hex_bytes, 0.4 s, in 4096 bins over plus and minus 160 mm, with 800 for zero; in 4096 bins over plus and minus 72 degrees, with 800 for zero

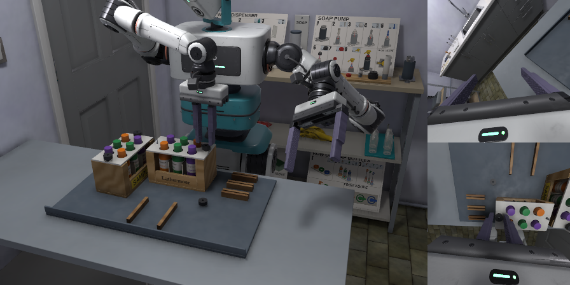R -37 537 1095, -1 100 0, -90 0 43, 30. L 216 487 863, -26 57 -78, -61 53 59, 128. Base. Camera 1541, -1 45 89, 100 2 0

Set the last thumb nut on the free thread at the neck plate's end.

B046ED8D6801800675B06800800800800800800000800800800
